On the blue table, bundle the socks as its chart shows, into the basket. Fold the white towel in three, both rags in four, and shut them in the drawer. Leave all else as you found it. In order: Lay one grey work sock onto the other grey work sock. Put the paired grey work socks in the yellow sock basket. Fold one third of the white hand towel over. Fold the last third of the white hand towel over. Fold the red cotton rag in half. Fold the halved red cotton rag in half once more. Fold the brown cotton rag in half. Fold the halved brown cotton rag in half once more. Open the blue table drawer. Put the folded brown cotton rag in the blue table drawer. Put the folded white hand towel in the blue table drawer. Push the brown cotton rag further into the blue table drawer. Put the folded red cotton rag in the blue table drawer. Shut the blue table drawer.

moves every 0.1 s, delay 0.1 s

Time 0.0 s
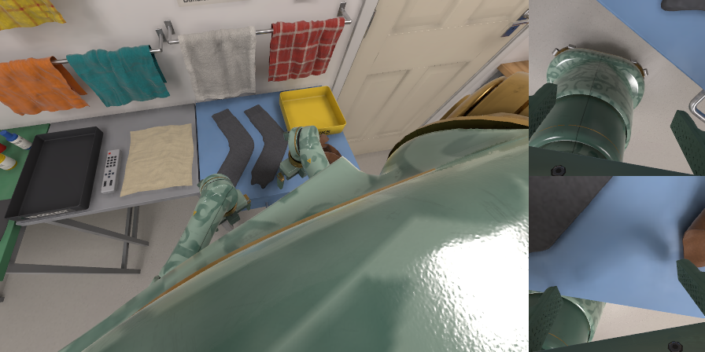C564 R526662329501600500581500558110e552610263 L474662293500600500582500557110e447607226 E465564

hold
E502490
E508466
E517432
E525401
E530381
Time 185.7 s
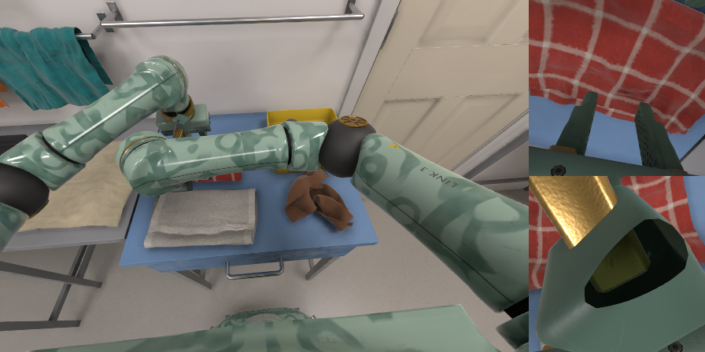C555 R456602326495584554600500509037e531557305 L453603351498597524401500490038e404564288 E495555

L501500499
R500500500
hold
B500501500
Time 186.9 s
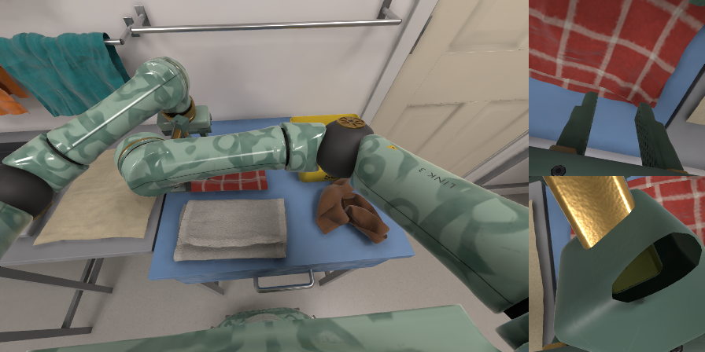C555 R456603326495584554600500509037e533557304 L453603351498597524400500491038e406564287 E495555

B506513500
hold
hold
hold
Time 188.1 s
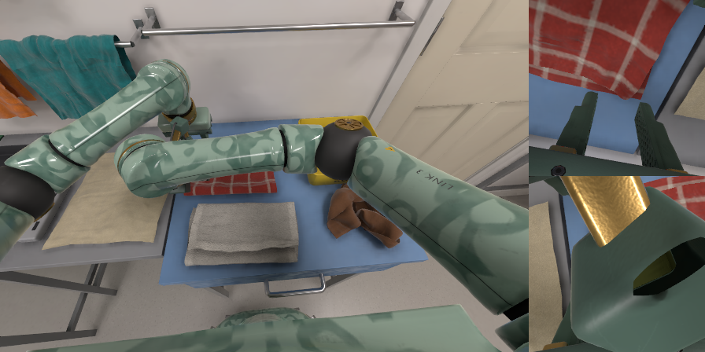C555 R455604326495584554600500509037e530557304 L453605351498597524400500491038e404565288 E495555

R491514499 L499514499
R492513499 L499513499
R494510499500500500500 L499510500
R496507499 L500507500
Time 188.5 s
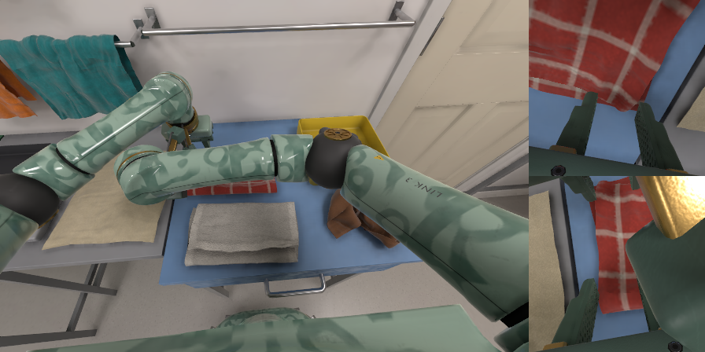C555 R452610326495584554600500509037e527560302 L453610351498597524400500491038e404568286 E495555

R497504499
hold
R500499499
hold
hold
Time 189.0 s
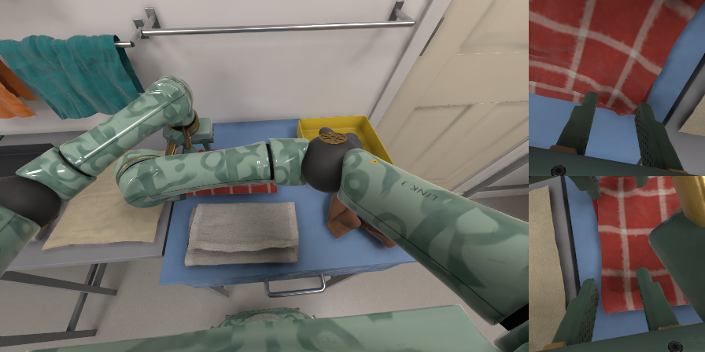C555 R451611326495584554600500509037e525561301 L453612351498597524400500491038e405569286 E495555

R500501500 L500501500
R500502500 L500503500
R501505499 L500505500
R501507498 L500506500
R501508498 L500507500
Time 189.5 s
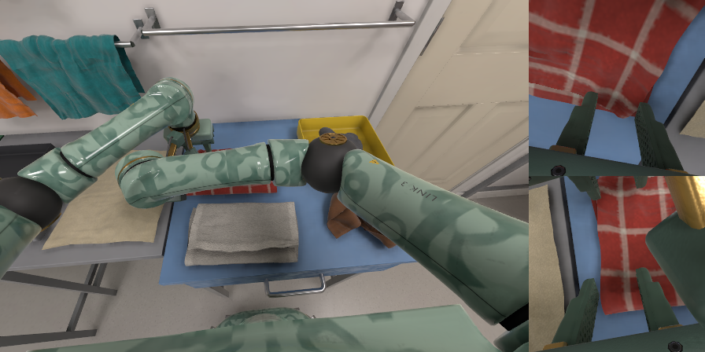C555 R451612326495584554600500509037e526562301 L453613351498597524400500491038e405569286 E495555

R501507499 L500508500
R501507499 L499508500
R501507499 L499507500
R500506499 L499505500
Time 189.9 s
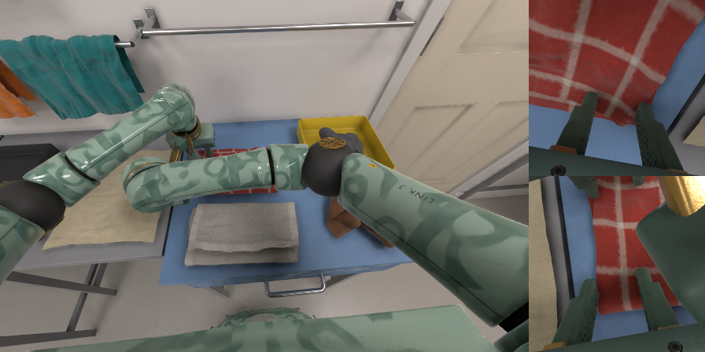C555 R451616325495584554600500509037e526564300 L453617351498597524400500491038e405571285 E495555

R500504499 L500503500
R500502499
L500502499
hold
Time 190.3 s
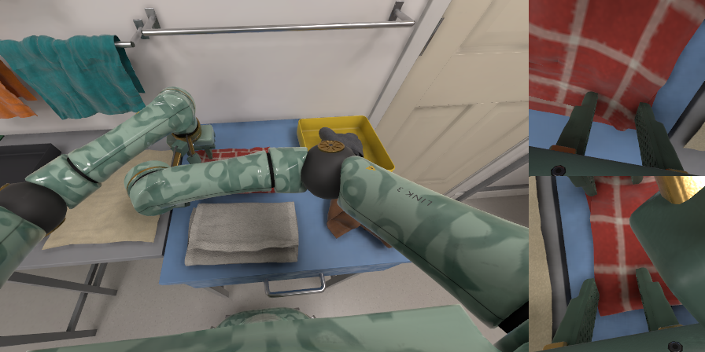C555 R451618325495584554600500509037e526564300 L452618351498597524400500491038e405572285 E495555

hold
R502500500500500500492 L501501500500501500492
R503500500500500500490 L503501500500501500490
R503501500500500500493 L504501500500500500490
R504501500500500500490 L504501500500500500490
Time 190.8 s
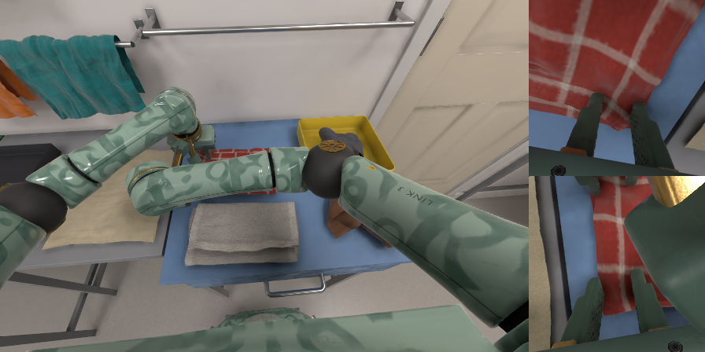C555 R452618325495584554600500509027e526564300 L453618351498597524400500491028e406572285 E495555

R504500500 L504501500
R504500500499500500493 L504501500500500500493
R504501500 L504501500
R504501500500500500496 L504501500500500500496
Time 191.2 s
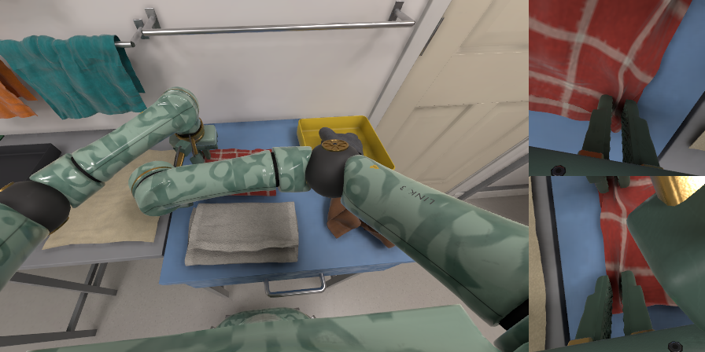C555 R453618325495584554600500509011e528564301 L454618351497597524400499491011e407572286 E495555

R503501500 L504501500
R503501500500500499495 L504501500500500499495
R504501500 L503501500
R504501500 L503502500
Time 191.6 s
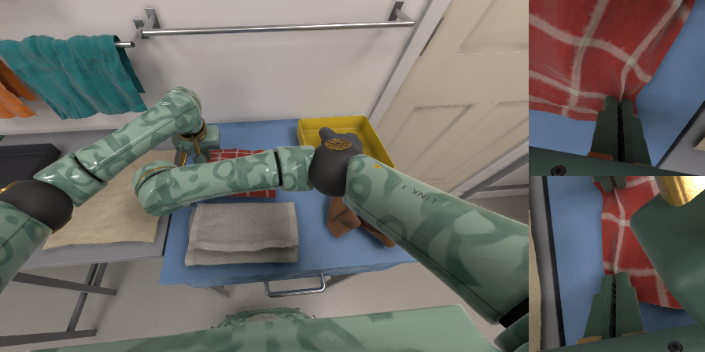C555 R454618325495584555600500509002e529565301 L456618352498597524400500491002e408572286 E495555

hold
L502501500
hold
hold
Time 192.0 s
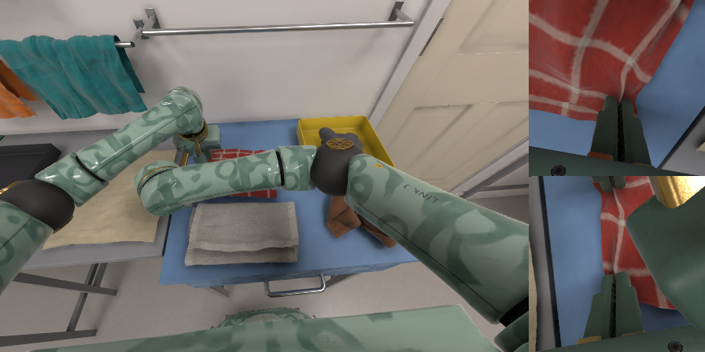C555 R455618326495584555600500509002e530565301 L456618352498597524400500491002e408572286 E495555

hold
R500501500500501500511 L500502500500500500511
R499501500500501500519 L499502500500500500518
R498501499499500500500 L498501500
R498501499499500500508 L497501500500500500508
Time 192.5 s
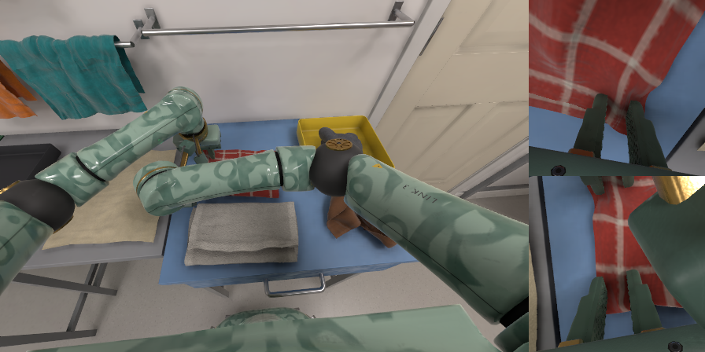C555 R455618326495584555600500509021e529565301 L456618352498597524400500491020e408572286 E495555

R498501500
R498501500500500500508 L498502499500500500508
R498500499 L497502499
R498501499500500500508 L497501499500499500508
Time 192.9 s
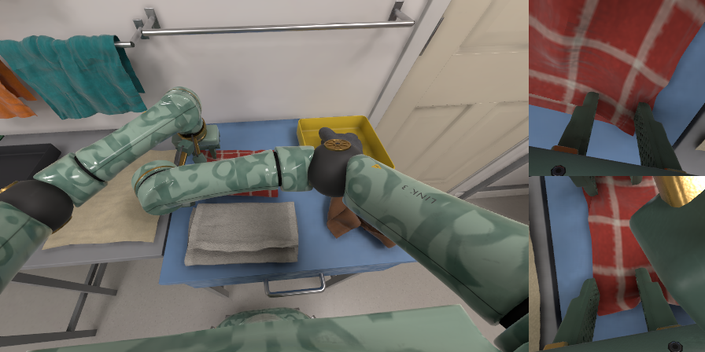C555 R454618326495584554600500509036e528565301 L456618352498597524400500492036e407572286 E495555

R498501500 L497501500
R498500500500500500508 L498502500500500500509
R498500500 L498502500
R498500499 L498501499
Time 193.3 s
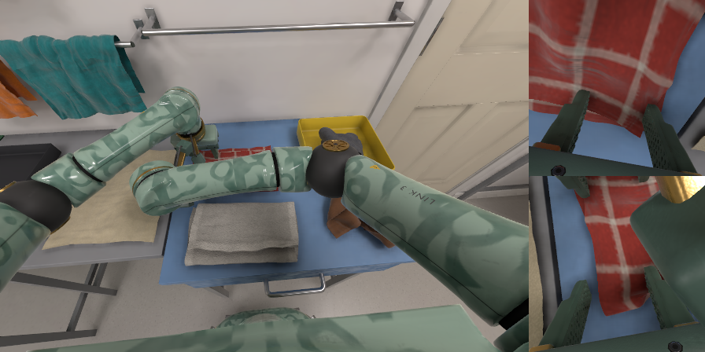C555 R453618325495584554600500509052e528565301 L455618352498597524400500491053e407572286 E495555

hold
hold
R500500500
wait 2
R500498500
R500495500
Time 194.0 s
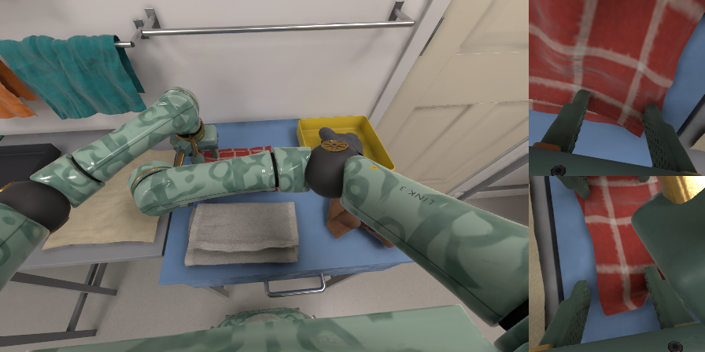C555 R453618325495584554600500509052e527565300 L454618351498597524400500491053e407572286 E495555

R500493500
R500493501
R503495501
R507498502
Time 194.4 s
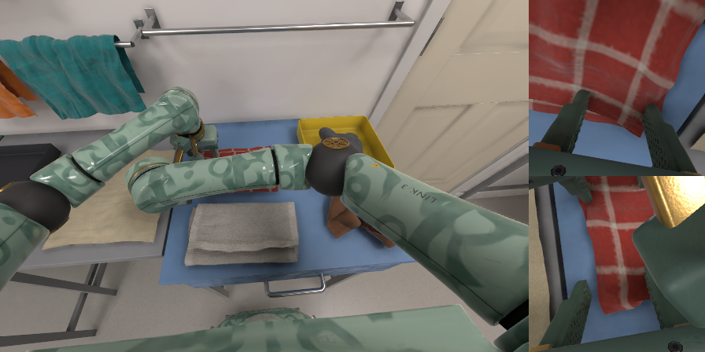C555 R453615326495584554600500509052e527564301 L454618351498597524400500491053e407572286 E495555

R508501502e508498505
R507502502 L500502500
R504504501
R501507500 L499503500
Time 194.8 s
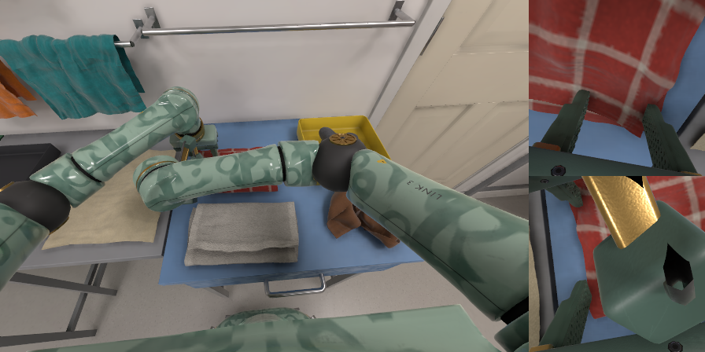C555 R456615326495584554600500509052e530563302 L454618351498597524400500491053e407572286 E495555

R500508500 L500504500
R500506500
R500503500 L500504499
R500503500
hold
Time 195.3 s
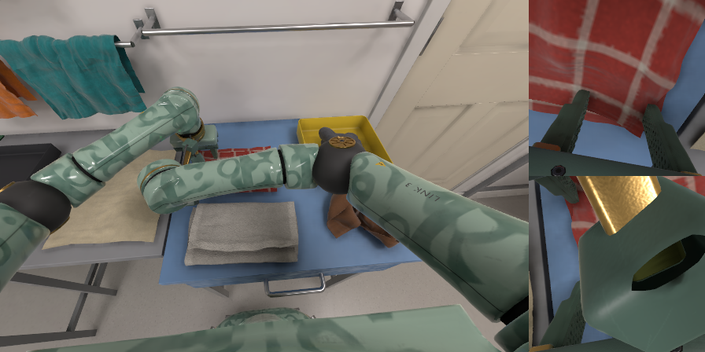C555 R456618327495584555600500509052e530564302 L454618352497597524400500491053e407572286 E495555

hold
R501503500499500500490 L500504500500500500490
R501503500499500500490 L501504500500500499490
R501503500499500500493 L502504500500500499490
R502503500500500500490
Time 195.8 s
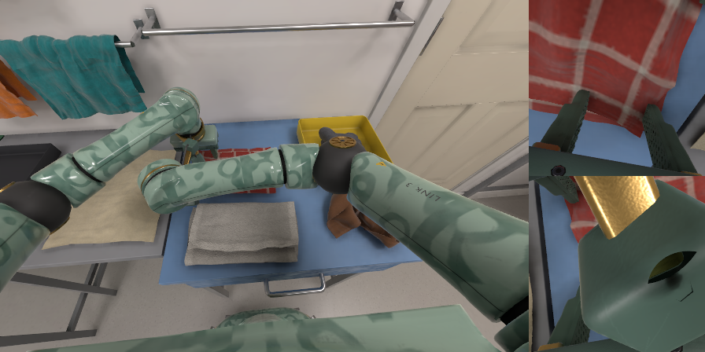C555 R456618326495584555600500509038e531564302 L454618352497597525400499491053e407572286 E495555

L502504500
R502503501499500500492 L503504500
R503503501 L503504500499500499490
R503503501499500499493 L503504499499500499490
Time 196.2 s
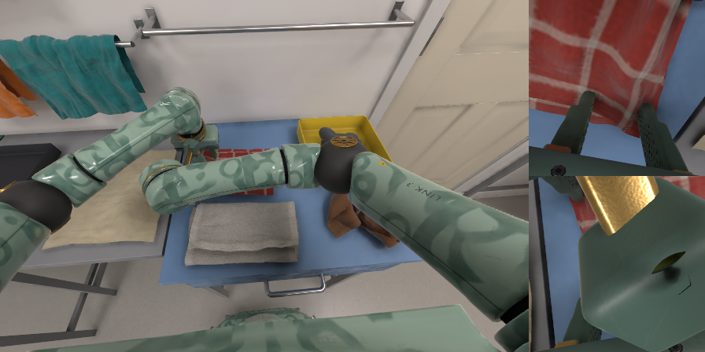C555 R457618326495584555600501509025e531564303 L455618352497597525400499491038e407572286 E495555

L503504499500500499490
R502503500500500500493 L503504500500500499490
R503503500 L502504500500500500490
R503504500499500500495 L502504500500500500490
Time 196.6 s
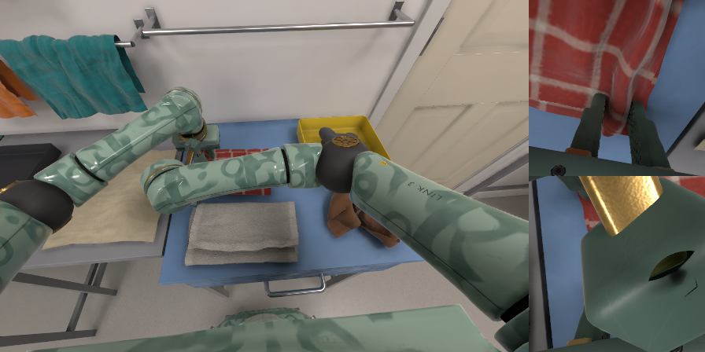C555 R457618327494583555600501509012e532564303 L456618352497597524400500491019e408572286 E495555

L502504500500500499491
R502504501 L502504500499500499493
L502504500499500499494
L503504500500500500495
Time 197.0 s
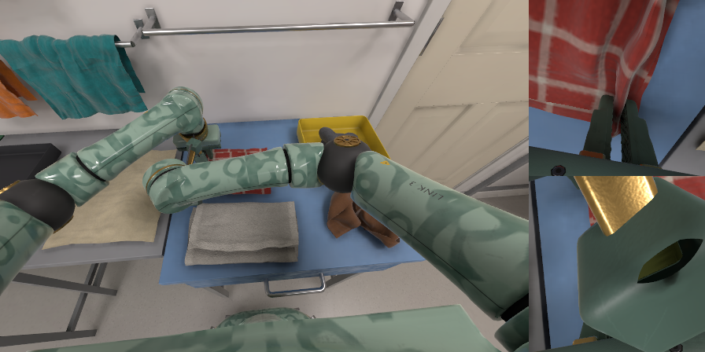C555 R458617327494584555600501509006e533565303 L456618352498597524400500491010e408572287 E495555

R502504500 L502504500500500500495
hold
hold
hold
L501504500500500500490
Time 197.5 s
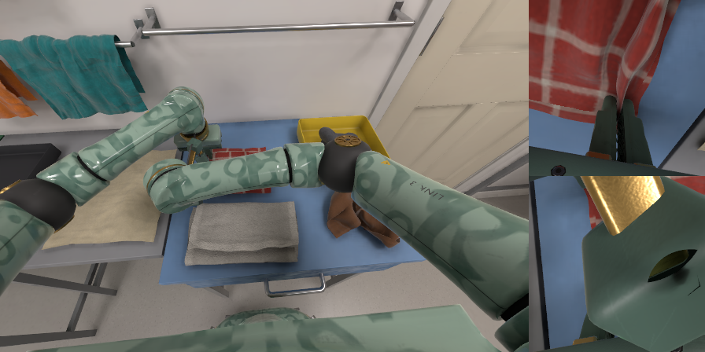C555 R458617327494584555600501509006e533565303 L457618352497597524400500491004e408572287 E495555

hold
hold
R502502500 L501502500
R503499500 L501500500
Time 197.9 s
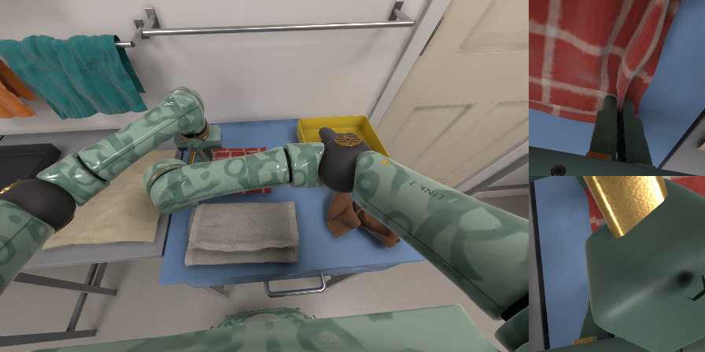C555 R458617327494584555600501509006e533565303 L457618352497597525400499491004e408572287 E495555

R503494501 L502495500
R503490500 L503490500
R503488500500500499495 L503488500
R503487499 L503487499
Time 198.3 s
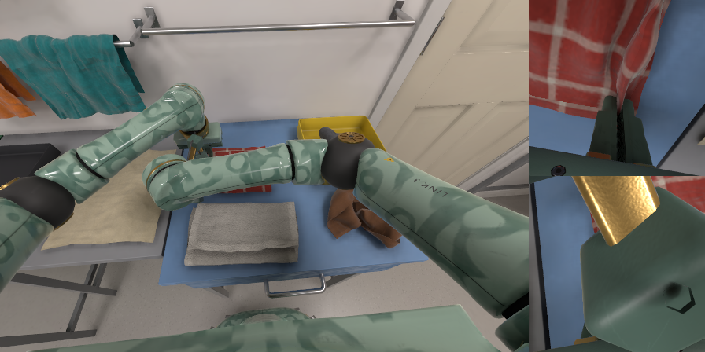C555 R460614327495584554600500509005e534563304 L458615352497597524400500491004e409570287 E495555

R502487499500500500500 L503487500
R502488500 L503488500
R502491500 L502490500
R502494500 L501493499
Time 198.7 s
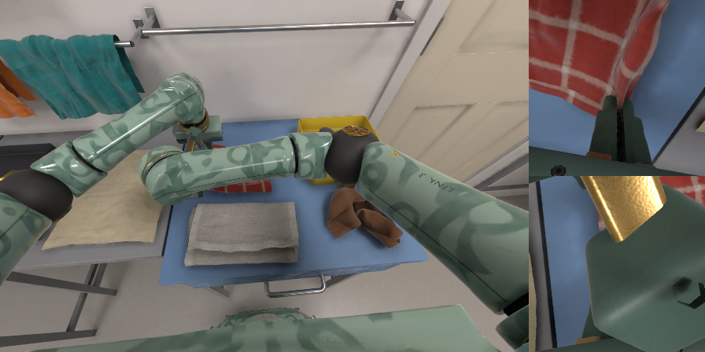C555 R460610327495584554600500509004e535561305 L459610352497597524400499491004e409568289 E495555

R501496499 L501496499
hold
hold
L500500500
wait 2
